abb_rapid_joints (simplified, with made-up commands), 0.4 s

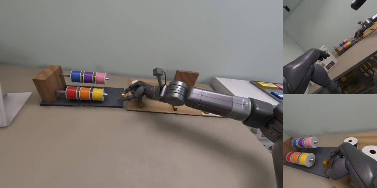R joints 116 64 -101 109 62 -24 101, 639 -176 850, 24 80 -55, 96 -28 2, 14, tips 16 25 124, 15 65 126, 7 44 67, -10 41 59, -22 41 54. L joints 149 108 -37 128 136 -97 22, 200 330 1066, 45 -21 -87, -79 37 -50, 96, tips 15 12 123, 21 -106 124, 4 -106 125, -13 -107 122, -28 -104 102. Torso joints 98. Base. Head -24 20. Camera 239 -38 1172, 71 -39 -59, -39 -91 13
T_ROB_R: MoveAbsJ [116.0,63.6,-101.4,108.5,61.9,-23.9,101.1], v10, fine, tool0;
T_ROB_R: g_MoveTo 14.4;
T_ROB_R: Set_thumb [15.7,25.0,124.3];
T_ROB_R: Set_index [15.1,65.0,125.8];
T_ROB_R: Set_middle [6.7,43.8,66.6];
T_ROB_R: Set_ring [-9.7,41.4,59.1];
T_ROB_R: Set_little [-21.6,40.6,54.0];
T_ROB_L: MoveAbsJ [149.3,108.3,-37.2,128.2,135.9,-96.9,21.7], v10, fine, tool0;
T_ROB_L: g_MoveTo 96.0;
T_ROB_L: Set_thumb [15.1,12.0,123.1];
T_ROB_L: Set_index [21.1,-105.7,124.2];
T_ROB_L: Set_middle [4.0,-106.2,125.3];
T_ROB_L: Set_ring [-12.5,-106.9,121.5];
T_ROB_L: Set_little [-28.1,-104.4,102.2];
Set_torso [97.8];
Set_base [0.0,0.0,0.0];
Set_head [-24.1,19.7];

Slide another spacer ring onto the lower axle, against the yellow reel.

T_ROB_R: MoveAbsJ [111.2,57.0,-97.0,106.7,49.3,-26.1,116.0], v150, fine, tool0;
T_ROB_R: g_MoveTo 0.4;
T_ROB_R: Set_thumb [15.4,30.0,123.4];
T_ROB_R: Set_index [16.3,59.0,124.4];
T_ROB_R: Set_middle [6.7,43.8,65.6];
T_ROB_R: Set_ring [-9.8,41.6,58.9];
T_ROB_R: Set_little [-21.6,40.6,52.9];
T_ROB_L: MoveAbsJ [149.4,108.2,-37.0,128.1,136.0,-97.0,21.8], v10, fine, tool0;
Set_base [0.1,0.0,0.0];
